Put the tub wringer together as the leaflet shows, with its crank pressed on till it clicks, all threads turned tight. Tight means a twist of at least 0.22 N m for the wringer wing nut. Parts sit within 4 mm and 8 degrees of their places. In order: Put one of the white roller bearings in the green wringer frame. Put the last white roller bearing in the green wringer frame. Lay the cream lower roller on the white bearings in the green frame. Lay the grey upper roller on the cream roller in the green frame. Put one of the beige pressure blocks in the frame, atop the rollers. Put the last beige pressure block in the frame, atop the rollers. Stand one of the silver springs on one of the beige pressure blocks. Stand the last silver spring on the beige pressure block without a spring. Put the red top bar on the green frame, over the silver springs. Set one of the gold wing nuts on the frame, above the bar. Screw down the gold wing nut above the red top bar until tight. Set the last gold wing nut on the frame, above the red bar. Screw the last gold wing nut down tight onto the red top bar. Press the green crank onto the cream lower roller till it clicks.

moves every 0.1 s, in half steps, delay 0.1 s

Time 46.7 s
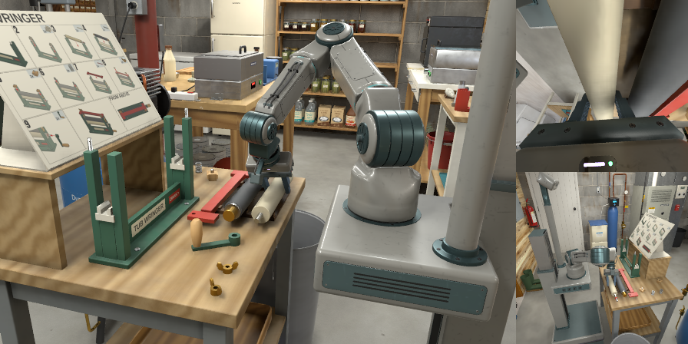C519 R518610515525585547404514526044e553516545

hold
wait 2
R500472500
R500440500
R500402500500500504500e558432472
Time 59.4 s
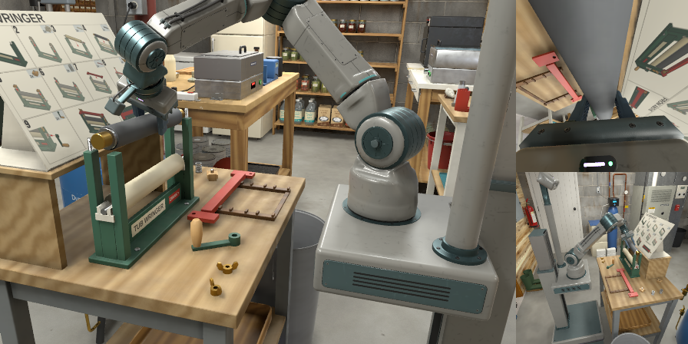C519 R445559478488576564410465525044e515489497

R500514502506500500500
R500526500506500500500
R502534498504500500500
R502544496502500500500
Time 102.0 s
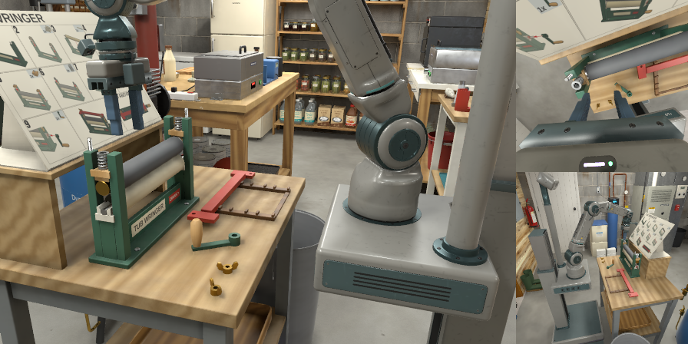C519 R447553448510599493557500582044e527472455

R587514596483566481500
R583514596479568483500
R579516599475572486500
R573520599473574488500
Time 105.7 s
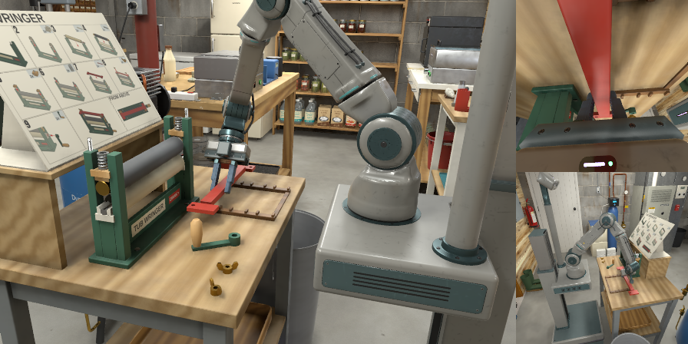C519 R480603505484582445596500473027e516485490

R500356502
R500352500
R491354491
R480360477
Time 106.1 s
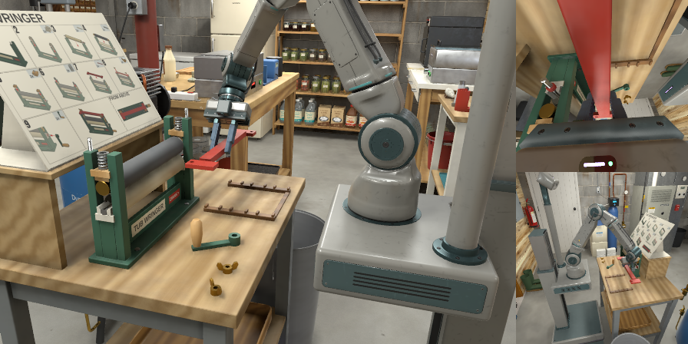C519 R479573504484582445596501473027e532472481

R461374453
R441392432
R424420413
R413444400
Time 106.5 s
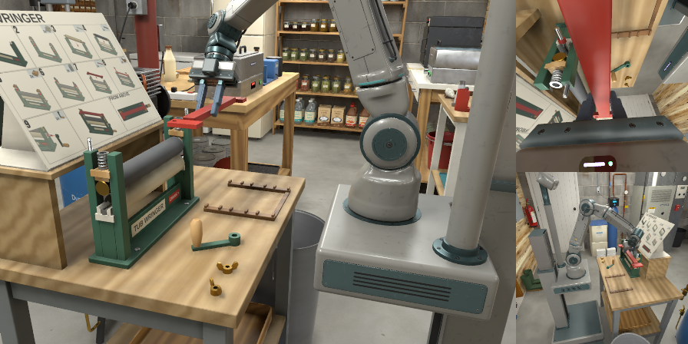C519 R468551492484582445596500473027e539468473

R408464392
R406474392500500500500
R409480396
R415486404e456516469
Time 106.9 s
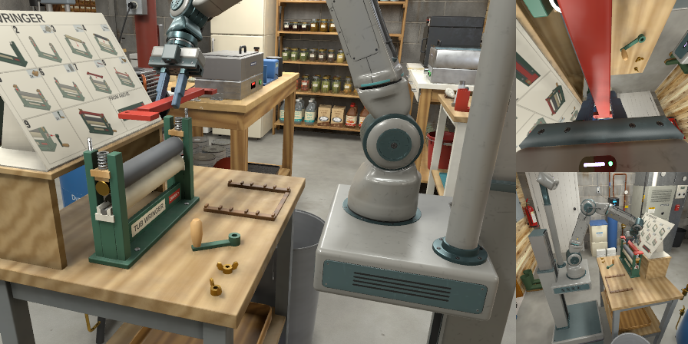C519 R452546473485582445596500473027e536468469

R439508430
R465528460
R487526489
R498512498
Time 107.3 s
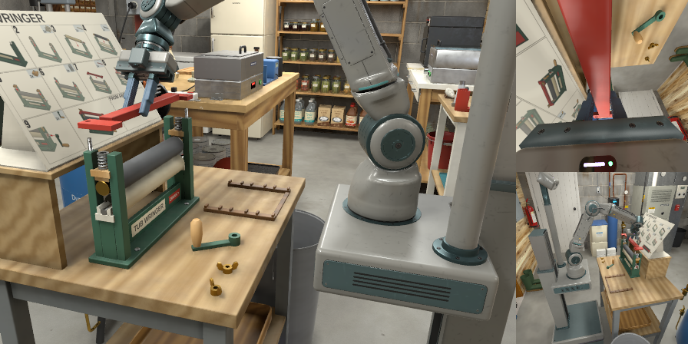C519 R440549460485582445596500473027e527472464

hold
hold
hold
R500496502502500500500
R500500502
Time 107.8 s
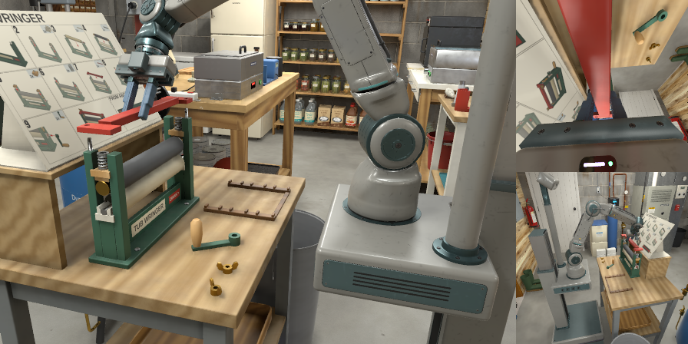C519 R440549460485582445596500473027e527472464

R500510502502498498500
R502516502
R500516502
R500516502
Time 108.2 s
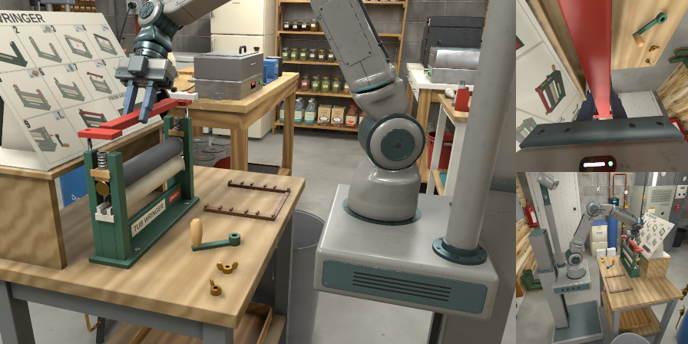C519 R440552460486582445597500474027e526473464

R502518500
R502520500
R500520500
R500518504
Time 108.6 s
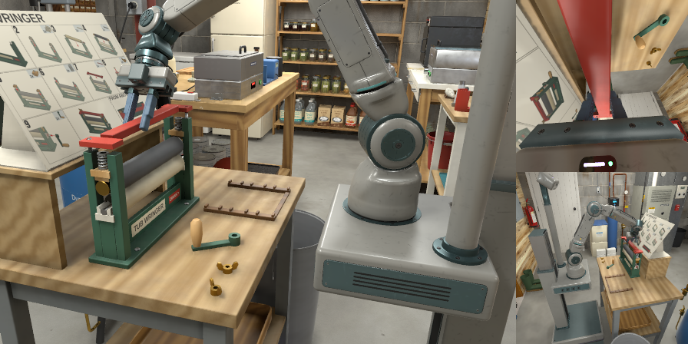C519 R440557460486582445597499474028e525473464

R500514502
R500510500
hold
hold
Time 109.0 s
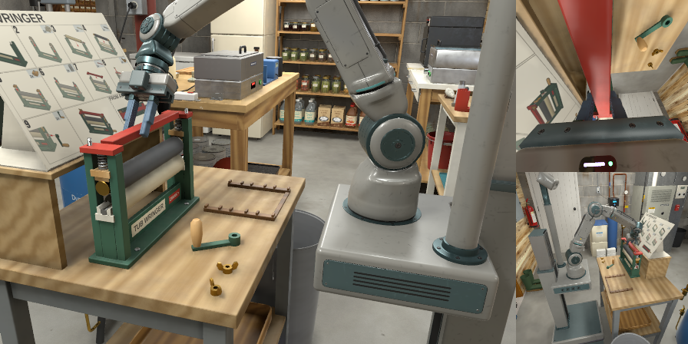C519 R440559460485582445597500474027e524474465

hold
R502502502502500500512
hold
hold
hold
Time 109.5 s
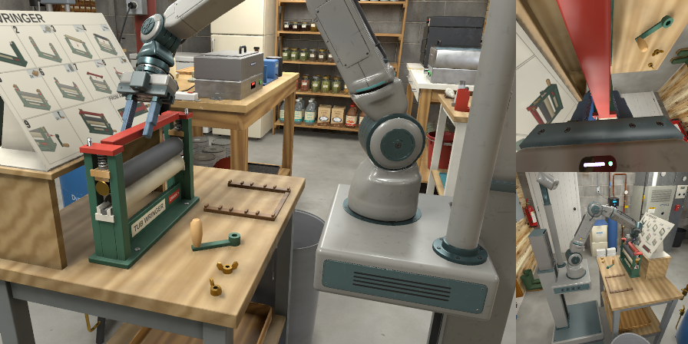C519 R440559461485582445597500474039e524474464

R500486498500500498518
R500462500
R504434498504484500500
R512414495512458499500
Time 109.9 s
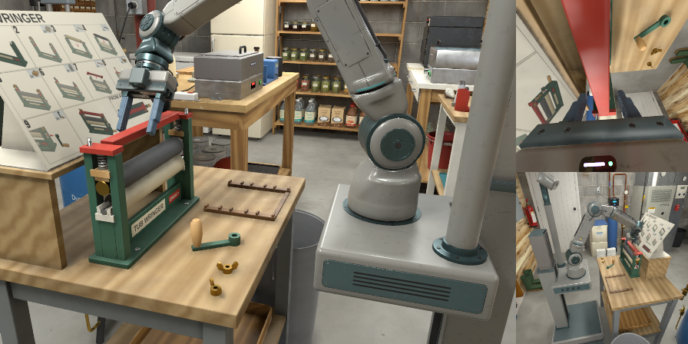C519 R440554461486583445597499474057e526473464

R525432480518432501500
R544478463522416500500
R562528442522408504500
R571560431523406508500
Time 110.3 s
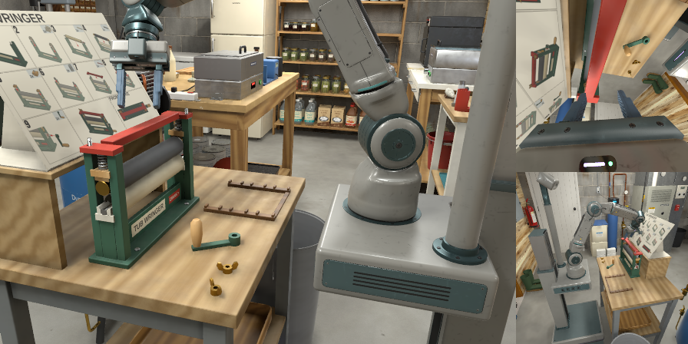C519 R445544457507588453599500515057e525473462

R575576425521406511500
R573580423519406515500
R571580423515406517500
R571578423514406521500
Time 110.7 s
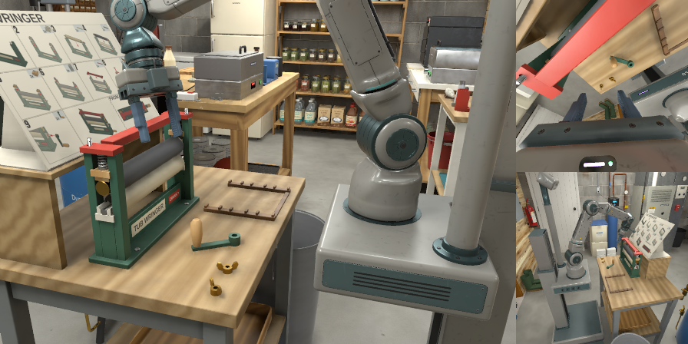C519 R461560440523595481563500578057e530471453

R567580423510408521500
R565580419506408524500
R564580417500408524500
R564580417496406524500
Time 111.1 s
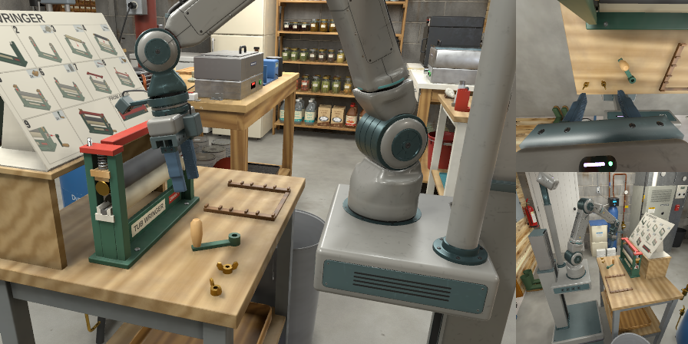C519 R475577424514599500501500600057e536469448

R555584428495416520500
R542590443495436514500
R525584462495460508500
R513570481496482504500
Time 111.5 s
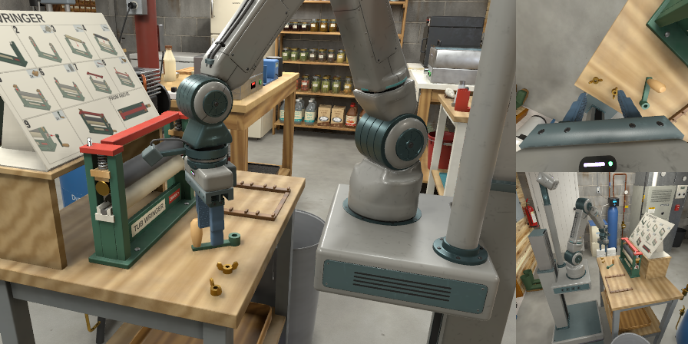C519 R485594410501600501450499587057e533471442

R504546496498494502500
R500522500
R500504500
hold
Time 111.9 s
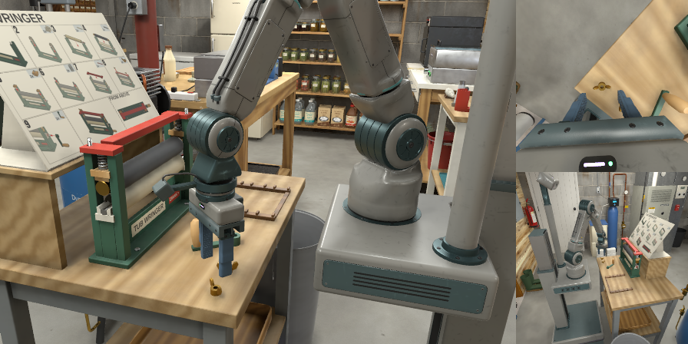C519 R486602409499600500445500584057e529473440

hold
hold
R500524500
R498550500
R498562500500502498500
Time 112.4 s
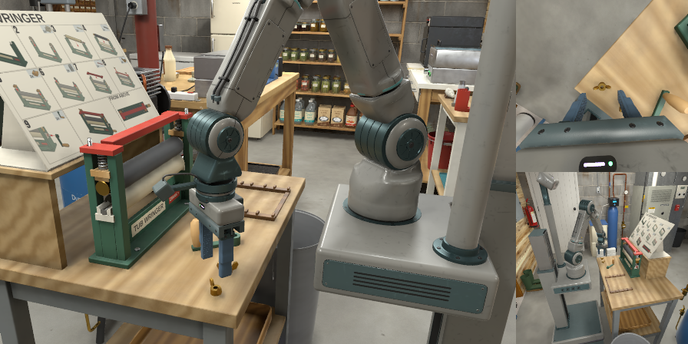C519 R486603409499600500446500584057e528474439

R498554500
R500534502
hold
hold
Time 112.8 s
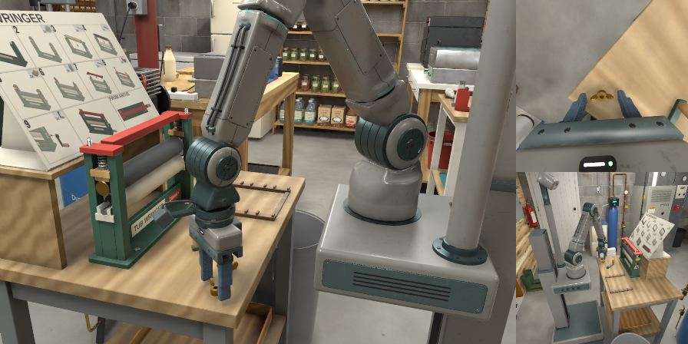C519 R485615409500600500446500584057e521479435

R500498500
R500500500500500500479
hold
hold
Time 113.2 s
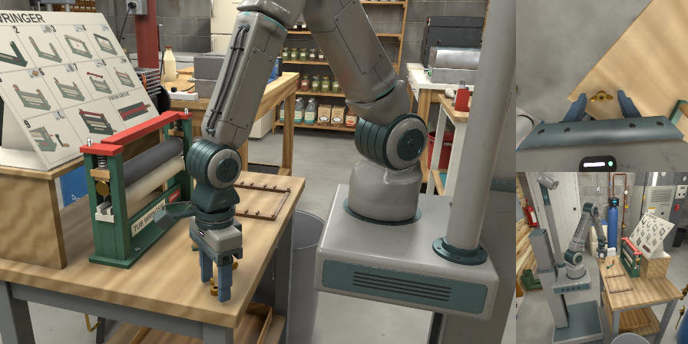C519 R485614409500600500446500584041e521479435

hold
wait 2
R500468500
R500434500
R500396500
